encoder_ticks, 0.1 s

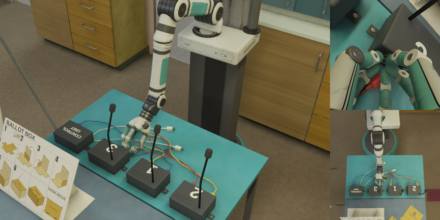R joints 1 60 108 4 -43 101, 717 -21 821, 82 -6 -57, -20 -96 -18, 11, tips 0 -18 146, 13 -2 144, 3 7 143, -8 13 146, -17 -5 147. Torso joints 741. Base. Camera 1689 801 2053, -65 -42 -63, -54 84 -1
2057,2728,3274,2097,1561,3201,11,0,-18,146,13,-2,144,3,7,143,-8,13,146,-17,-5,147,741,0,0,2048

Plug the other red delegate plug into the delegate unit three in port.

2057,2729,3271,2096,1563,3201,9,0,-14,145,13,-3,144,3,8,144,-6,8,144,-11,-3,144,741,0,0,2048
